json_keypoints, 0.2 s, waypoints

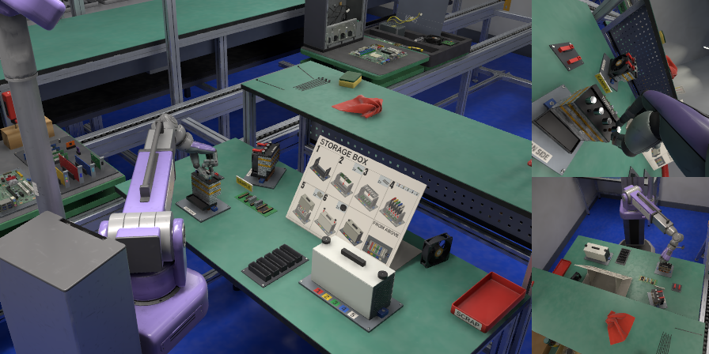R 637 268 141, -12 -39 -91, 96 -28 -1, 0, tips 14 38 122, 16 61 122, 6 34 79, -9 26 74, -17 31 63. Base. Camera -711 -797 1165, 73 45 -52, 53 -85 0
{"arm": {"points": [651.4, 315.0, 251.0, 627.6, 270.9, 141.5, 646.8, 265.3, 141.4], "thumb": [14.3, 37.5, 122.0], "index": [15.9, 60.9, 122.0], "middle": [6.4, 33.6, 79.1], "ring": [-8.8, 25.8, 74.2], "little": [-16.6, 31.4, 63.1]}, "base": [0.0, 0.0, 0.000]}

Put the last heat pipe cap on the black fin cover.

{"arm": {"points": [650.9, 315.6, 247.1, 627.2, 271.5, 137.5, 646.4, 266.0, 137.4], "thumb": [15.1, 42.1, 120.7], "index": [16.0, 57.3, 120.8], "middle": [6.4, 33.4, 78.7], "ring": [-8.8, 25.8, 74.4], "little": [-16.5, 31.4, 63.2]}}
